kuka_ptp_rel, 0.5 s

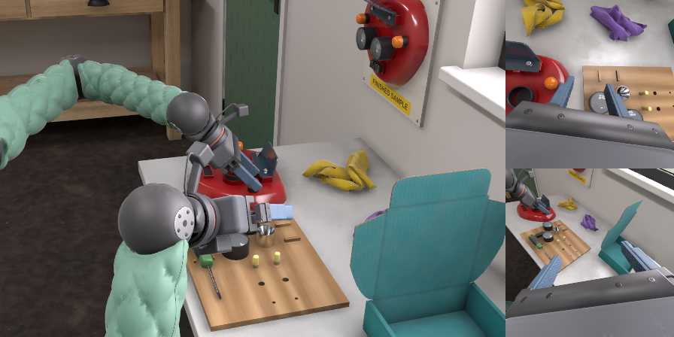R joints 58 23 -26 128 -113 84 -12, 653 8 1091, 44 79 -43, 87 -26 42, 110. L joints -17 86 25 138 56 -75 -120, 610 483 896, 67 14 -73, 20 -98 0, 56. Torso joints 462. Camera 741 -808 1608, -9 88 -47, 99 12 4

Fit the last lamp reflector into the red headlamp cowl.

R: PTP_REL {A1 0.08, A2 -0.06, A3 -0.08, A4 0.02, A5 -0.06, A6 0.05, A7 0.08}
L: PTP_REL {A1 -7.07, A2 17.90, A3 -2.31, A4 -0.72, A5 0.23, A6 18.19, A7 7.64}
